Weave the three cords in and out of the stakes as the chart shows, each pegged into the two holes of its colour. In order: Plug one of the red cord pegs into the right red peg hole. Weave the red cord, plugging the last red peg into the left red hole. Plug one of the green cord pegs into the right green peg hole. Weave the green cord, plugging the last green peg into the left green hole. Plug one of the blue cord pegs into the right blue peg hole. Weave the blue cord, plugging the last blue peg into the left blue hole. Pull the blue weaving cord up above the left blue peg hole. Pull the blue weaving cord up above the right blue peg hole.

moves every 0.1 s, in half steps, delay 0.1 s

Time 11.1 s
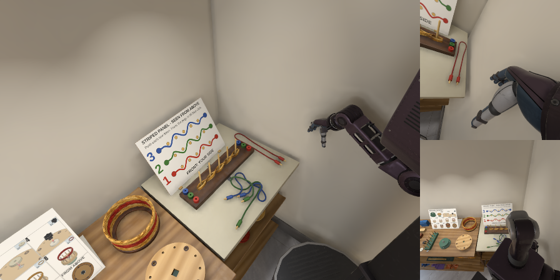C543 R599668428500600500476500597081t513490603i518589604m503590605r489590602l476588586e644646355

hold
Rm500499500
Ri498500500m500484499r500491501l500498501
Ri496500500m500463488r500464495l502480506
Ri496500500m501452468r502446473l505455497
Ri497500500m502463463r502455456l506448474
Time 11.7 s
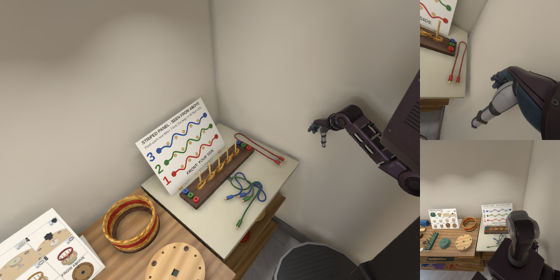C543 R599668428500600500476500597074t513490603i515589604m503563600r489567602l477577590e644646355

Rm502483472r502478462l504466460
Rl502488467
Rm500499494l500499486
Rm500500496r500500498l500500496
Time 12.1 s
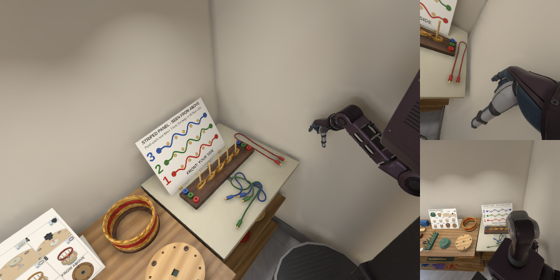C543 R599668428500600500476500597061t513489603i513589604m505537566r491533559l482532553e644646355

Rr500500498 B500502503
B500507512
R497500500r500500498 B499513523
Rl500501499 B498520535
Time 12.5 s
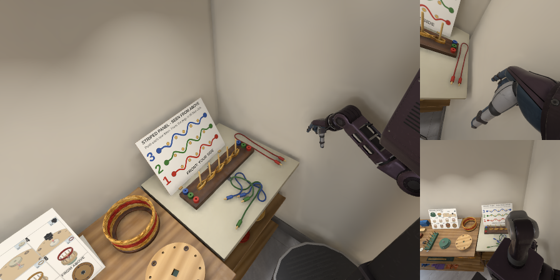C543 R596668428500600500473500596061t513489603i513589604m505537563r491533558l482532551e642646355

B498526545
Rr500501499 B498532555
B497536563
B496539569
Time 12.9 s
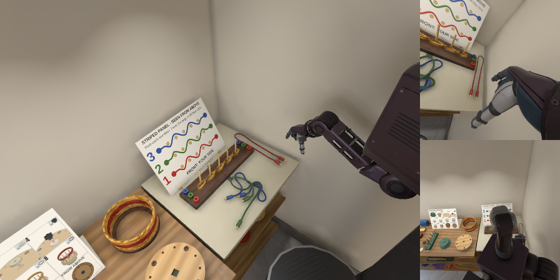C543 R570668419500600500460500592061t513489603i513589604m505537563r491533556l482533550e629646354

B495542574
B495544577
B495544577
B496543576
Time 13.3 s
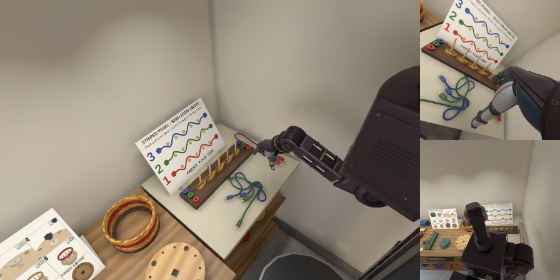C543 R535668398500600500440500580061t513489603i513589604m505537563r491534556l482533550e607646349

B496542575
B496540570
B496537564
B497532555
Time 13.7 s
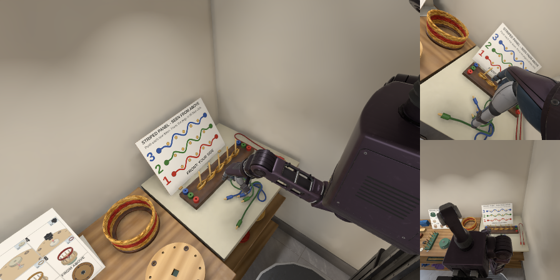C543 R506668370500600500424500565061t513489603i513589604m505537563r491534556l482533550e587646338

B498526547
B499520537
B499514525
B499508513
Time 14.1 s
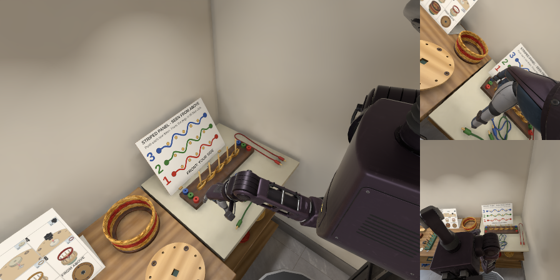C543 R491668351500600500416500555061t513489603i513589604m505537563r491534556l482533550e575646329

hold
hold
R502500501
hold
